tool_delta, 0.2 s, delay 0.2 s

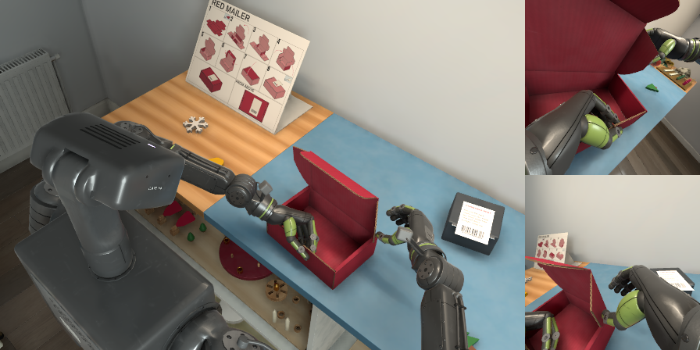R 277 882 703, -51 65 57, 58 -24 78, 42, tips 13 19 124, 21 77 126, 4 77 125, -13 77 122, -28 79 109. L 113 984 699, 34 52 -78, -89 -10 -45, 0, tips 18 -33 124, 21 -46 124, 4 -46 124, -12 -45 120, -27 -49 109. Base. Camera 1893, 0 72 70, 100 0 0

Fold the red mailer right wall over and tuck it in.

R508500510500500500508t505492501i500500500m500500500r500500500l500500500 L494501505500502500501t501472488i498513494m501506497r500501499l500500500 B500500500
